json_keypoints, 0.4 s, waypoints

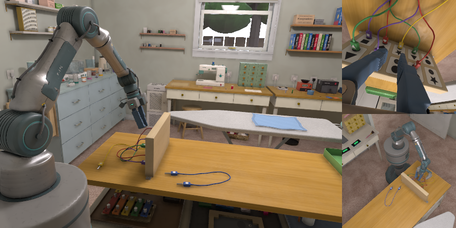R 444 -413 959, -16 -32 -94, 92 -39 -2, 29. Base. Camera -683 -257 1382, 92 -24 -30, -24 -97 4
{"arm": {"points": [462.2, -374.8, 1071.6, 421.2, -403.3, 959.8, 465.9, -422.1, 958.7]}, "base": [0.0, 0.0, 0.000]}

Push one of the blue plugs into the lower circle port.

{"arm": {"points": [378.6, -451.1, 1156.0, 348.4, -443.6, 1037.5, 394.0, -460.0, 1034.8]}}
